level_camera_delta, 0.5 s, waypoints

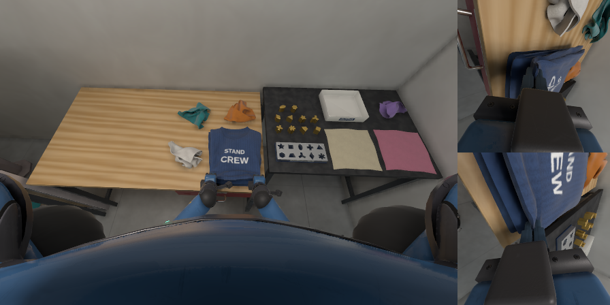R 139 866 298, 2 74 67, 2 -67 74, 7. L -82 866 306, 1 74 67, 2 -67 74, 8. Base. Head 0 63. Camera 1743, 0 89 46, 100 0 0

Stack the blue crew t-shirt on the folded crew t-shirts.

R499514484500500500497 L500514483500500500497 B500500500
